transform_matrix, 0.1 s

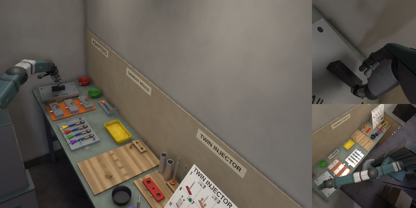R 679 -504 96, -9 -30 -95, 96 -28 0, 34, tips 15 22 124, 21 71 125, 4 72 125. Base. Camera -929 -78 1069, 63 -53 -57, -58 -81 12
matrix: 0.264 0.960 -0.089 0.679 0.912 -0.279 -0.302 -0.504 -0.315 -0.001 -0.949 0.096; gripper: 0.034; thumb: 0.015 0.022 0.124; index: 0.021 0.071 0.125; middle: 0.004 0.072 0.125
base: 0.000 0.000 0.000

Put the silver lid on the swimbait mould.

matrix: 0.267 0.960 -0.089 0.681 0.910 -0.281 -0.305 -0.501 -0.318 0.000 -0.948 0.085; thumb: 0.015 0.022 0.125; index: 0.021 0.072 0.126; middle: 0.004 0.071 0.125
